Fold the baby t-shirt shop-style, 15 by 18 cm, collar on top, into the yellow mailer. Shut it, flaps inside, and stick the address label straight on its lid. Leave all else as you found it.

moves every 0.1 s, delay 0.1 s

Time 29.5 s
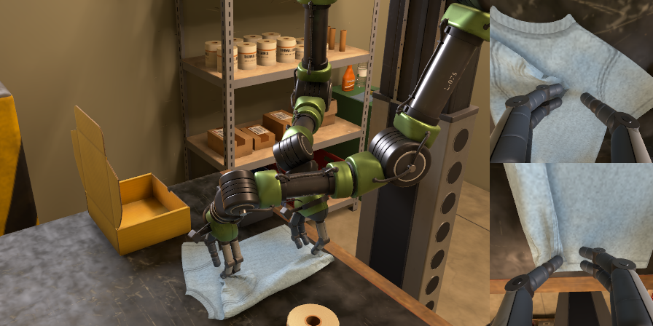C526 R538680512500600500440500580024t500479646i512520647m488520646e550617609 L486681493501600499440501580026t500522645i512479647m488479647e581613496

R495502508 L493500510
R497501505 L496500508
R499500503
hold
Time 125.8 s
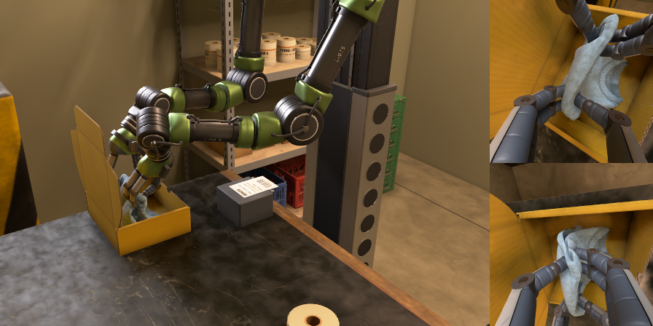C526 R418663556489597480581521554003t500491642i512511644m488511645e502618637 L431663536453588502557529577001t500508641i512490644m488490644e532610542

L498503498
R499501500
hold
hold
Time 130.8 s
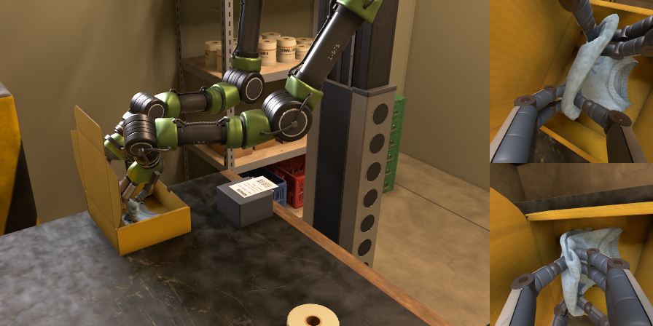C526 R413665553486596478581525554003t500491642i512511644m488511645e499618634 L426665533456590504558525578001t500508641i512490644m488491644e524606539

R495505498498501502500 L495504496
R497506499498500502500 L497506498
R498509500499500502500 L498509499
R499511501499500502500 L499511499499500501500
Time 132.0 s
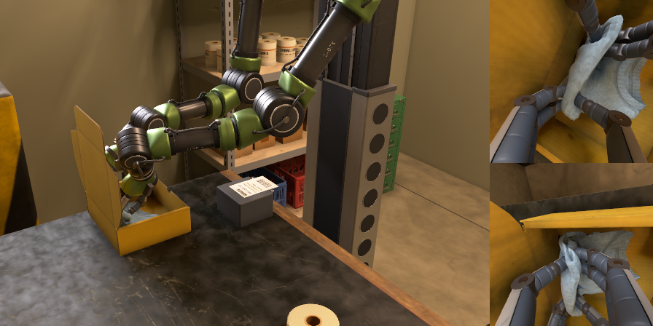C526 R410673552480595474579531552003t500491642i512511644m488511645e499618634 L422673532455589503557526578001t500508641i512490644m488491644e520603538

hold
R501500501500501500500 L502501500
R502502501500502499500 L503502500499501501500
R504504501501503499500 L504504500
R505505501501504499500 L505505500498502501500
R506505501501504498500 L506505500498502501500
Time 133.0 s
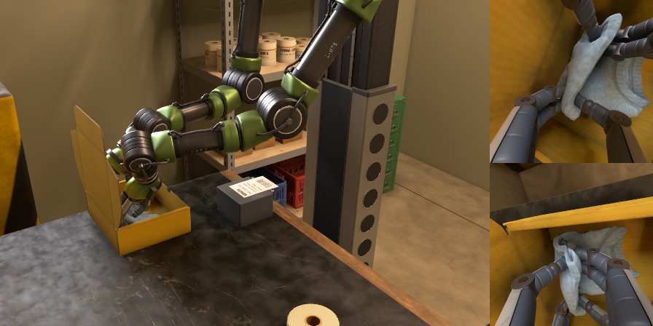C526 R412675553481595477584528547003t500491642i512511644m488511645e499618634 L424675532453588502559529575001t500508641i512490644m488491644e522605539

R511500503501504498500 L508500501500503499500
R511500503501504498500 L509500502500503499500
R512500504501505498500 L509500502500503498500
R512500504501505498500 L509500502500503498500
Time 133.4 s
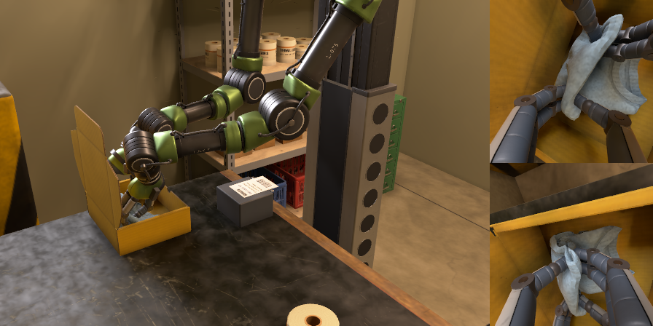C526 R415675553482596479587525543003t500491642i512511644m488511645e500618635 L426675533454589504562529573001t500508641i512490644m488491644e523606539

R512500505502504498500 L509499502500503498500
R512500504501504498500 L509499502501503499500
R511499504501504498500 L509499502501503499500
R510499503 L507500502501503499500
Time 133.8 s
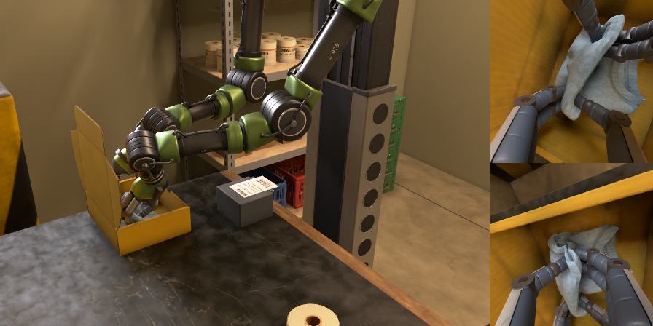C526 R419676555484597481589523539002t500491642i512511644m488511645e502618636 L429675533456590506565527571001t500508641i512490644m488491644e524606539

R509500503501503499500 L506500502500503498500
R507500502 L505500501
R505500502 L504499501
hold
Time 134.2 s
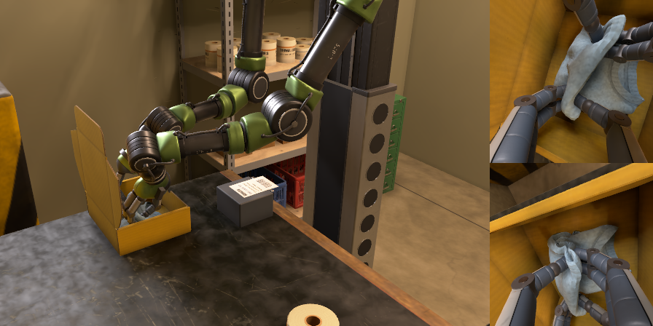C526 R422676555484597482591521536002t500491642i512511644m488511645e503619637 L431676534458590507568526569001t500508641i512490644m488491644e525607539

hold
Ri500479490
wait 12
R502499501500500499500 L502500500
R504500501500500498500 L503500500
R506500501500500497500 L504500500499500499500
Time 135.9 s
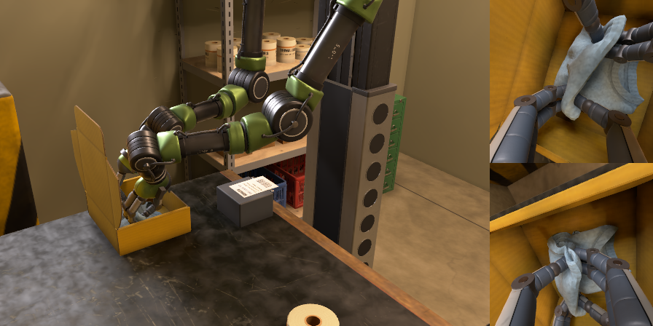C526 R422676556484597482591521536002t500491642i512511645m488511645e503619637 L431676534458590507568526569001t500508641i512490644m488491644e525607539

R508500501500500496500 L505500499
R508500501500500496500 L505500500498499499500
R509500501499500496500 L506500500
R507501502499500496500 L505500500
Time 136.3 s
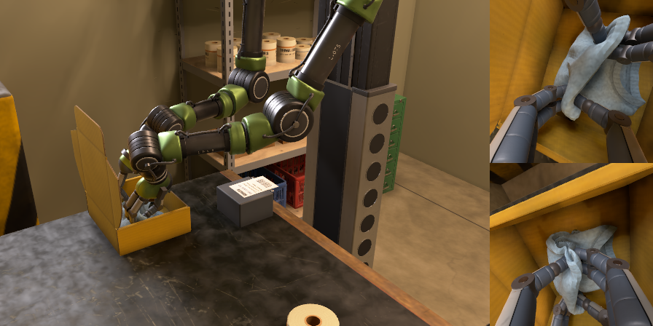C526 R424676556488598482592517536002t500491642i512511645m488511645e503619637 L432676534459591506568526569001t500508641i512490644m488491644e526607540

R506500501m500479490 L504499499499500499500
R503498501 L502498499
R501496500 L501496500
R499494500 L500494500
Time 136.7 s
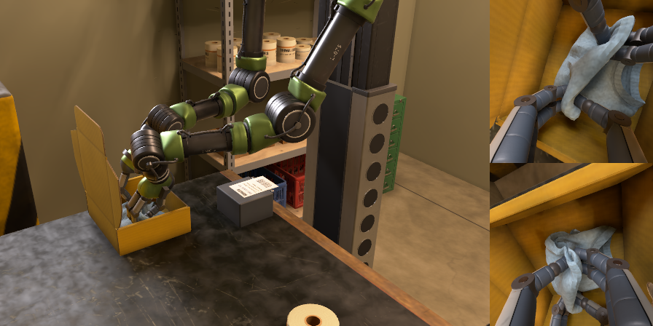C526 R426676556492598482592514536002t500491642i512511645m488511645e504619638 L433676534459591504567527569001t500508641i512490644m488491644e527608540

R497491500 L500491500
R496489500 L499489500
R495488500 L498488500
R495488500 L498488500
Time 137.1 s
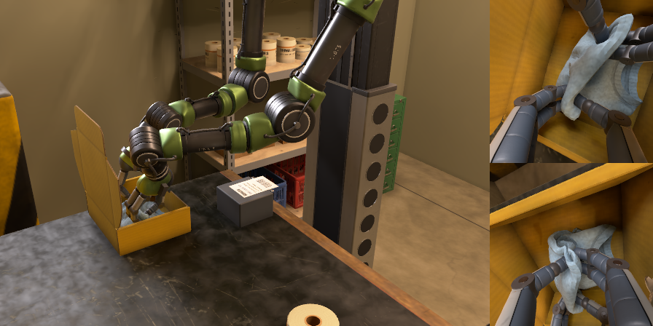C526 R425674556492598481592514536002t500491642i512511645m488511645e503619637 L433674534460591504567527569001t500508641i512490644m488491644e527608540

R496489500 L499489500
R497491500 L499490500
R498493500m500480490 L499492501t500477487
Rt500516492i500485494m500485494 Lt500484492i500514494m500513494
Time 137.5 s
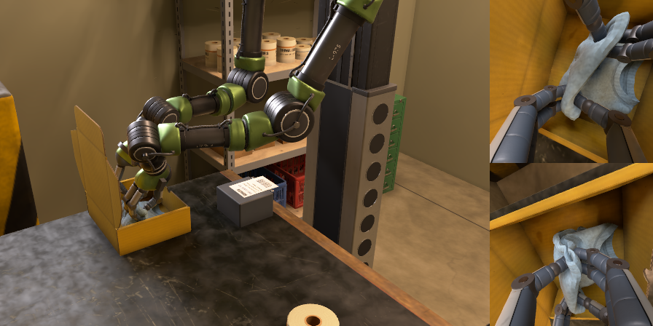C526 R423670556492598481592514536002t500491642i512511645m488511645e502618637 L432670534460591504567527569001t500508641i512490644m488491644e526607540

Rt500501500i500498499m500498499 Lt500499500i500501499m500501500
Rt500490503i500507501m500507501 L501499500t500510503i500492502m500492502
Rt500489504i500509502m500508502 Lt500512504i500491502m500490502
Rt500489503i500508502m500508502 Lt500512503i500491502m500490502
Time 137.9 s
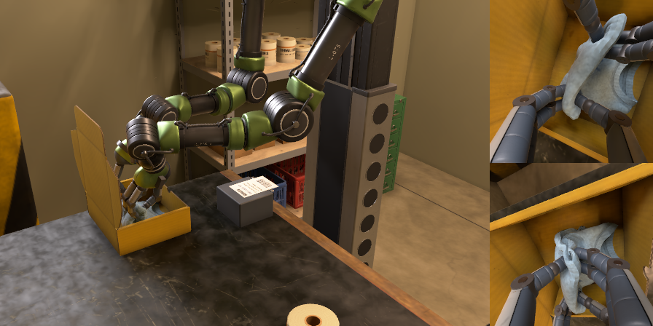C526 R423669556492598482592514536007t500488643i512513645m488513645e502618636 L431669534460591504568526569006t500512643i512487645m488488645e526607540

Rt500495501i500504501m500504501 Lt500506502i500496501m500495501
Rt500499500i500501500m500501500 Lt500501500i500499500m500499500
Rt500499500i500501500m500502500 Lt500501500i500499500m500499500
hold
Rt500497500i500503500m500503500 Lt500502500i500497500m500497500
hold
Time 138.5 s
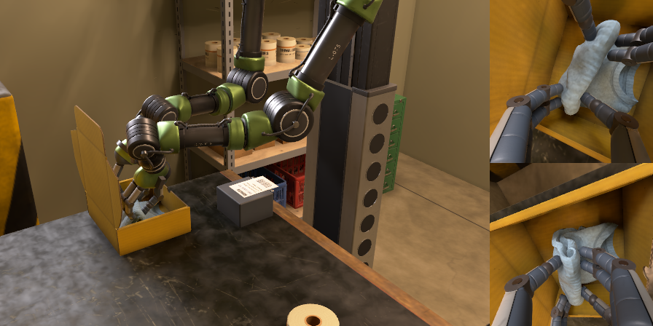C526 R423669556492598482592514536025t500478646i512520647m488521647e502618636 L431669534460591504568526569026t500523646i512480647m488479647e526607540

hold
hold
hold
hold
hold
hold
R501499500 L502499500
hold
hold
hold
L501499500
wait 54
R502495501 L501495500500500501500
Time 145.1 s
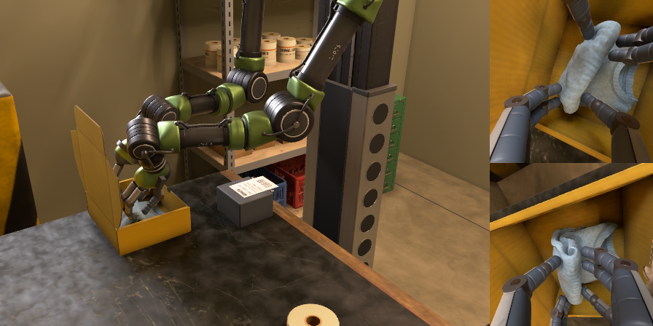C526 R423669556492598482592514536030t500476646i512523647m488523647e502618636 L432669534460591504568526569029t500524646i512477647m488477647e526607540

R502490501499500501500 L502491501500499503500
R502484502499500503500 L502485501500498505500
R503481502498500504500 L503481502500498506500
R503482503498500504500 L503481503500498506500
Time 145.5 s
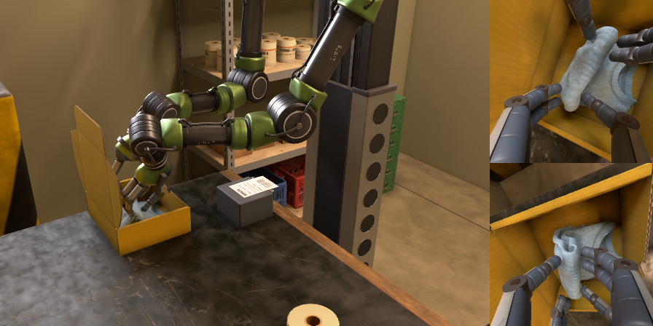C526 R423666556490598481592516536030t500476646i512523647m488523647e503619637 L432666534457590504566529570029t500524646i512477647m488477647e528608540

R504484503497500504500t500501500i500499500m500499500 L503484503500498505500t500499500i500501500
R504490504497500503500t500506499i500495499m500495499 L505491504501498504500t500494498i500504499m500504499
R505495504497501502500t500504500i500496500m500496500 L505495505501498503500t500496500i500504500m500503500
R506499506497502501500t500507498i500495499m500495499 L507499506502497502500t500494498i500505499m500504499
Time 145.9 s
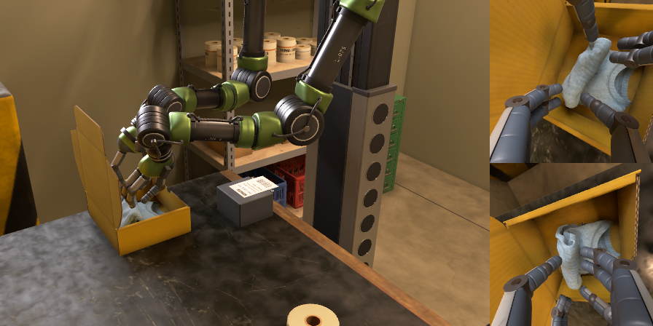C526 R424661557486596478591521535024t500479645i512520647m488520647e505619639 L433661535451587503562532571024t500521645i512479646m488479646e532610541

R508500507497503501500t500515494i500488496m500488496 L509500507503497501500t500486495i500511497m500511497
R509500508496503500500t500502499i500498499m500498499 L511500508503497500500t500497500i500504500m500504500
R511500508496504500500t500508498i500493498m500493498 L512500508503498500500t500500502i500503501m500502501
R510501508497504500500t500496503i500502502m500501502 L512501509503498500500t500502503m500501502
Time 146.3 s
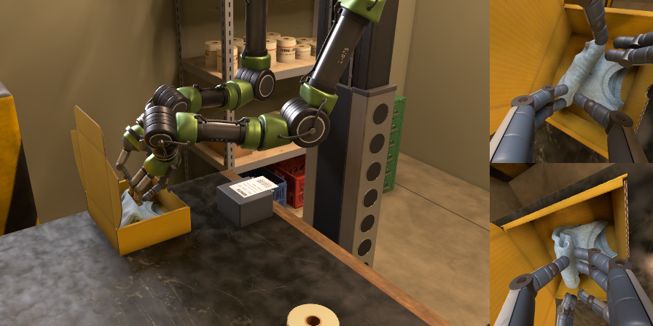C526 R426661559485595474592523531008t500487643i512513645m488513645e508619643 L435661537450587504560531574009t500513643i512486645m488485645e536612542

R509501507498504500500t500499503i500500502m500499502 L510501508503498501500t500499500i500501500m500501500
R507501505498503500500t500499503i500499502m500499502 L508501507t500487494i500510496m500510496
R505502504t500502501i500497501m500497501 L506502505502499500500t500499500i500501500m500502500
R504505503t500508497i500494498m500493498 L503505503t500491496i500508497m500508497
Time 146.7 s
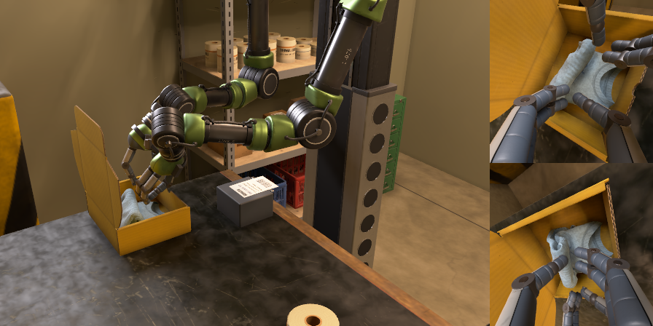C526 R429662561484595472593524527008t500487646i512512647m488512647e511619646 L438662539450586505558529576000t500508642i512491645m488490644e540614544

R502509502t500501500i500498500m500499500 L502509502t500504503i500499502m500498502
R500513502 L501513501t500497499i500503499m500503499
R499516501m500502501 L500515501t500488494i500511496m500510496
R499514501 L500515501t500499500i500501500m500501500
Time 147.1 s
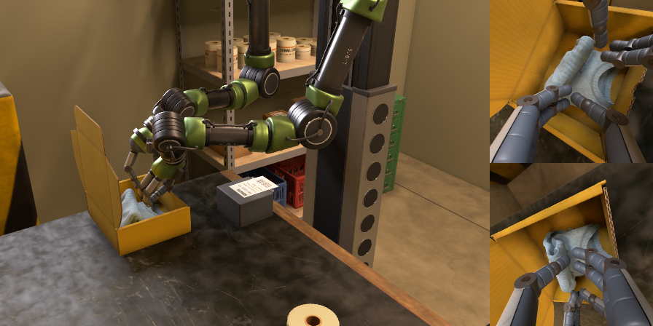C526 R429665562484595472593524526003t500489645i512510647m488510646e512618647 L439665540450587506558528577000t500507643i512493645m488492645e540614544

R499512500 L499512500t500494497i500506498m500505498
R498507499499500501500 L498507499t500508504i500495502m500495503
R496503498499500502500 L496503497499500501500
R494500496498500503500 L493500496i500495502
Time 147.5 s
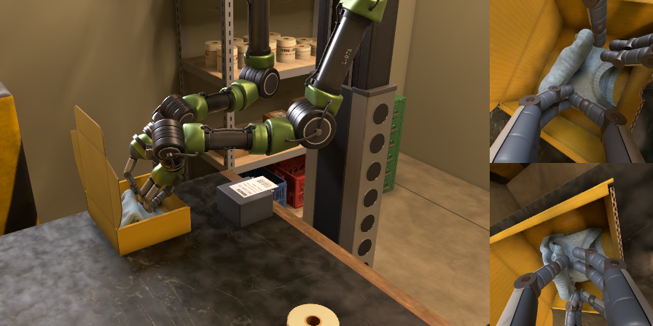C526 R428669562484594472593524526004t500489646i512510647m488510647e511619647 L438669540450587506558528577000t500506643i512494645m488493645e540614544

R491499494498500503500 L491499494499500502500
R488500493497500504500 L489499492499500502500
R486500492497500505500 L488499491499500502500
R485500491496499505500 L487499491498500502500
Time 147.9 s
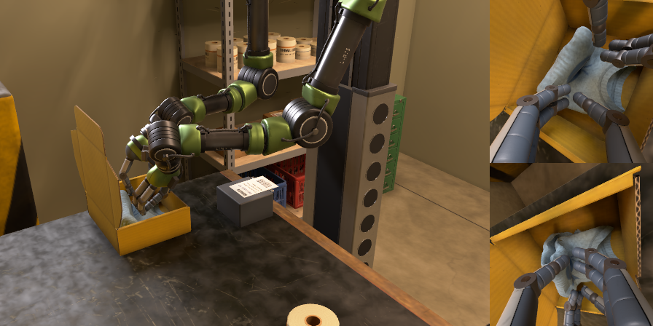C526 R425669559480593469592528526004t500489646i512510647m488510647e510619646 L435669538449586505557530576003t500511645i512491646m488490647e537613543

R485499490496499505500 L487499491498500503500
R486499491496499505500 L488499491498500503500
R487499492497500505500 L489500491498500503500
R488500492497500505500 L489500492498500503500
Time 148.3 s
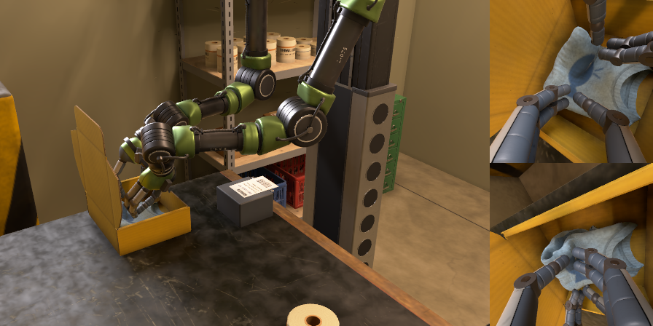C526 R419669556475590465590535525004t500489646i512510647m488510647e508619643 L430669535446584504556533576004t500511645i512491646m488490647e534611542

R488501492497500505500 L490501493498500503500
R488503492497499506500 L490502494498500504500
R488504492498499506500 L490503494497500504500
R489504492498500506500 L491504494497500504500
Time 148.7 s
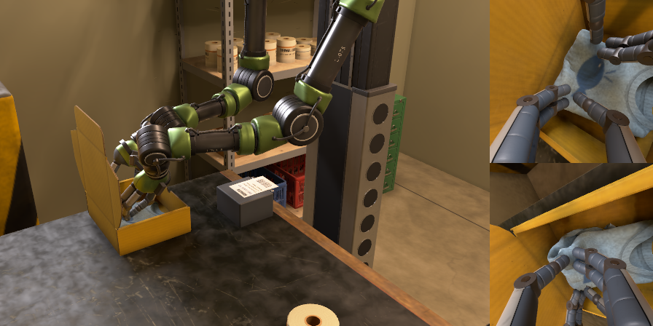C526 R415670553470587462588541524004t500489646i512510647m488510647e507619641 L426670532443582502555537575004t500511645i512491646m488490647e532610541

R490504493498500505500 L492504494497499504500
R493503494498500504500 L494504496
R495503496 L496503497499500502500
R498501498
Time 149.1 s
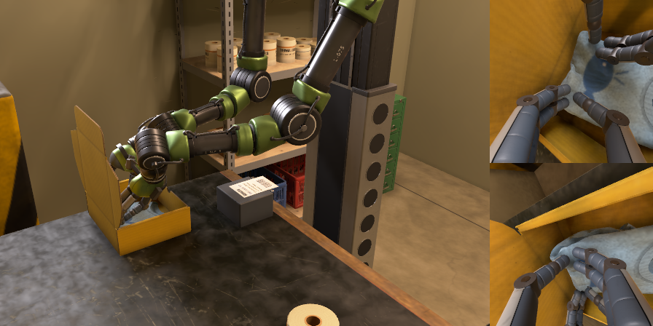C526 R411671551465585460586546523004t500489646i512510647m488510647e505619639 L423671530440580499553541574004t500511645i512491646m488490647e530609540

hold
hold
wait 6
R499500499502501499500 L499501500500499499500
R498502497505502498500 L498502500500499497500
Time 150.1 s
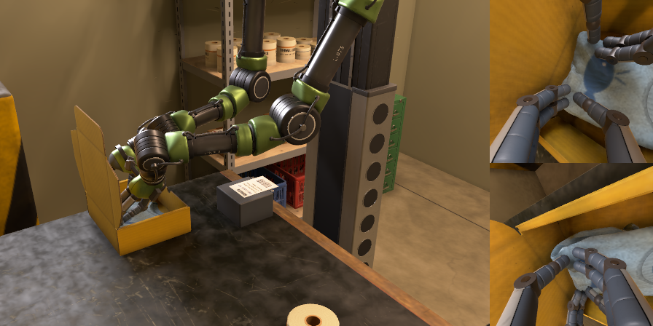C526 R410672550465585460585547523004t500489646i512510647m488510647e504619639 L422672530440580499553541574004t500511645i512491646m488490647e530609540

R497504495507503497500 L497505499500498496500
R497506495508503497500 L498507499500499495500
R498508497 L499509498
R499509499503501499500 L501510499
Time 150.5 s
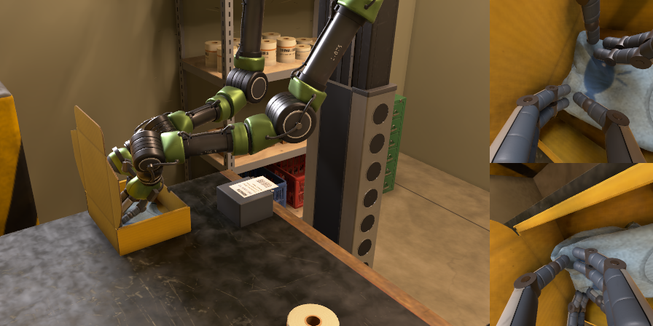C526 R410673549466588467587542524004t500489646i512510647m488510647e501618635 L422673529443582498554539575004t500511645i512491646m488490647e527608539

R500512501 L502511499
R500512501 L504512499
R500511502 L503511499
R500508501 L502508499
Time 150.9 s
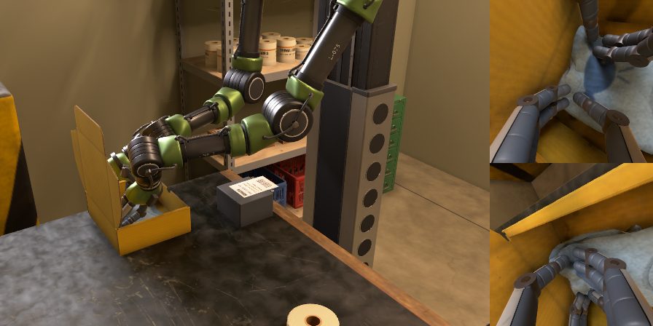C526 R409677549467589469588541524004t500489646i512510647m488510647e500618634 L422677529444583498554538575004t500511645i512491646m488490647e525607539

R500505501
R500501501 L502501500
R502496502500500499500 L503496501501500499500
R505491503501500497500i500501500 L505491503501500498500t500501501
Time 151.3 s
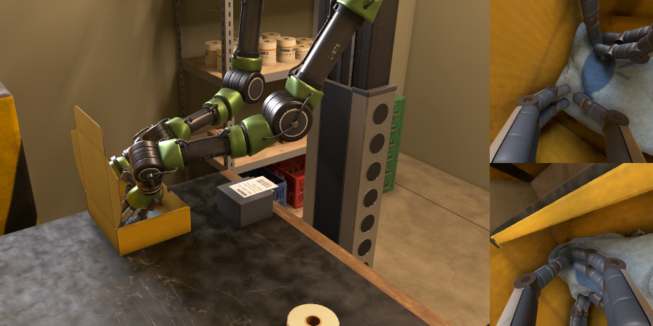C526 R409679549467589469588541524003t500489646i512509646m488510647e500618634 L422679529444583498554538575003t500511645i512491646m488490647e525607539

R508484504501500496500 L507483505502500496500
R511479505502500494500 L510479508503500495500
R514479507502500494500 L512478509504500495500
R516482508502500493500 L514482511504500495500
